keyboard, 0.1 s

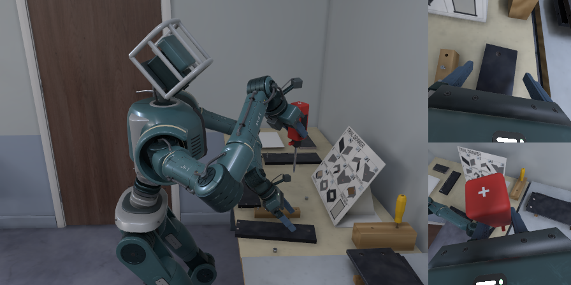R 238 374 1045, 57 70 43, 60 0 -80, 42. L 275 763 1185, 65 76 -10, -15 0 -99, 110. Base. Camera 829, 0 36 93, 100 1 0

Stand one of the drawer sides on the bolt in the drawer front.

R> x10 L> f8
